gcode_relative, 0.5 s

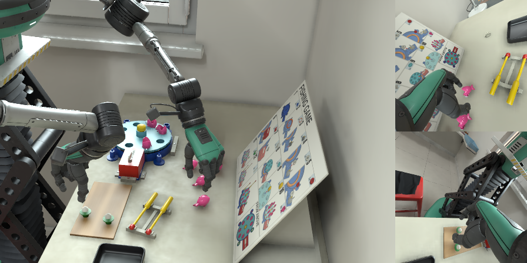R 255 -254 912, 1 1 -100, -89 46 0, 24, tips 15 19 125, 15 74 126, 6 44 74, -10 40 66, -21 39 60. L 500 -64 842, -5 2 -100, -71 70 5, 29, tips 15 -16 124, 15 -77 125, 6 -43 74, -10 -41 66, -21 -39 60. Base. Camera 597 -1025 1549, -9 86 -51, 99 14 5

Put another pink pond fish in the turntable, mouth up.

T1 G91 G1 X0.0 Y0.0 Z0.0 A0.0 B0.0 C0.0 S24.6
T2 G91 G1 X12.5 Y-8.4 Z-13.8 A-5.9 B3.2 C-2.3 S28.6
